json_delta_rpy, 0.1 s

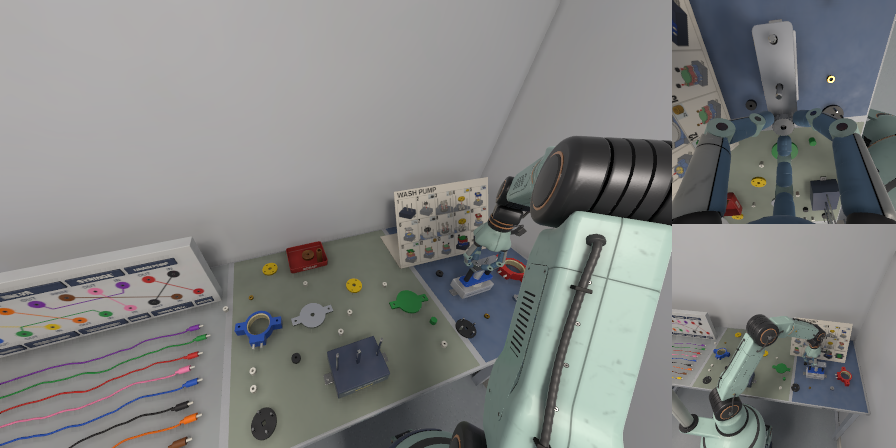R 352 -388 155, -1 1 -100, -80 60 1, 27, tips 0 -22 146, 19 9 146, -18 11 147. Base. Camera 52 183 700, 73 -24 -64, -32 -95 0

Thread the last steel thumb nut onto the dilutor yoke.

{"arm": {"grip": 0.22, "index": {"index_x": 1.0, "index_y": 1.9, "index_z": 0.1}}}
